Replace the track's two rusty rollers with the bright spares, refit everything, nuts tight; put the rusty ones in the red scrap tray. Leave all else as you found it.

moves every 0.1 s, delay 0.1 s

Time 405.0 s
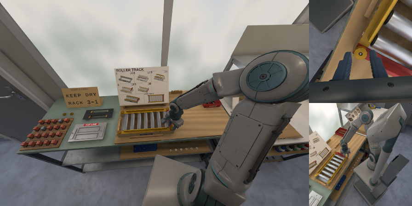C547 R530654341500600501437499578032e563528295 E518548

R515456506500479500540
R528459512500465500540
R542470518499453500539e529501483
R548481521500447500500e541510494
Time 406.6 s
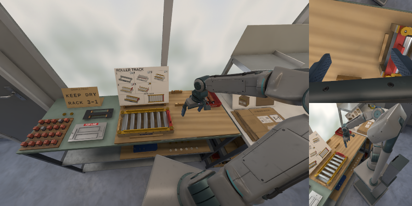C547 R559634354500600500405500469110e587532283 E518548

hold
hold
hold
hold
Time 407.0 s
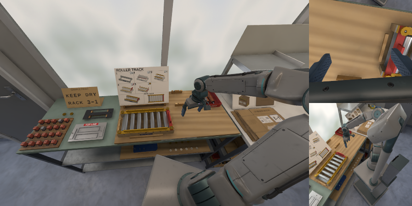C547 R559634354500600500405500469110e587532283 E518548

done
